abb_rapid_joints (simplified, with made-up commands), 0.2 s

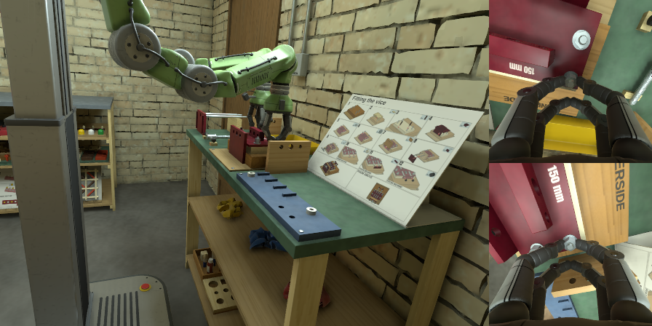R joints -12 10 43 59 120 148 145, 556 -101 948, 0 0 -100, 97 -24 0, 11, tips 18 -14 146, 18 13 146, -18 5 143, -18 -5 143. L joints -13 11 60 32 47 -129 -17, 578 81 948, 0 0 -100, -22 98 0, 11, tips 18 14 146, 18 -14 147, -18 -5 143, -18 6 143. Torso joints 767. Base. Camera 92 -975 1153, 37 88 -29, 93 -36 8
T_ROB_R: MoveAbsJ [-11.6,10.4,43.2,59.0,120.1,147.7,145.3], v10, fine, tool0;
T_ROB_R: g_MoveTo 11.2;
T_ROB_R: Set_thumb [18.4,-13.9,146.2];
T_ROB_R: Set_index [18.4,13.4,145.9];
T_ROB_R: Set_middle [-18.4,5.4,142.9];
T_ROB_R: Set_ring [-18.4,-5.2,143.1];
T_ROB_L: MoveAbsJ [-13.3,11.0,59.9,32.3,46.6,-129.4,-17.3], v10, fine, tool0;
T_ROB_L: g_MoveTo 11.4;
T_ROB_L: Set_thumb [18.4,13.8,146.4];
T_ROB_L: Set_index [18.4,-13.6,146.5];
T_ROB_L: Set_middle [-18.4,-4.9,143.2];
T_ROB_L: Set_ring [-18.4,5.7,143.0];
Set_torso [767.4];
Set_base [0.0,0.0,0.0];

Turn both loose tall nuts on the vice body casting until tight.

T_ROB_R: MoveAbsJ [-11.9,10.7,40.9,62.2,117.7,150.7,159.2], v80, fine, tool0;
T_ROB_R: g_MoveTo 0.1;
T_ROB_R: Set_thumb [18.5,3.7,137.6];
T_ROB_R: Set_index [18.4,-10.4,133.4];
T_ROB_R: Set_middle [-18.4,-9.9,134.5];
T_ROB_R: Set_ring [-18.4,9.8,135.1];
T_ROB_L: MoveAbsJ [-13.8,11.9,57.7,34.2,47.5,-130.7,-32.5], v50, fine, tool0;
T_ROB_L: g_MoveTo 0.5;
T_ROB_L: Set_thumb [18.4,-3.2,138.4];
T_ROB_L: Set_index [18.4,11.4,134.5];
T_ROB_L: Set_middle [-18.4,10.1,135.2];
T_ROB_L: Set_ring [-18.4,-9.3,136.0];
Set_base [0.0,0.1,0.0];
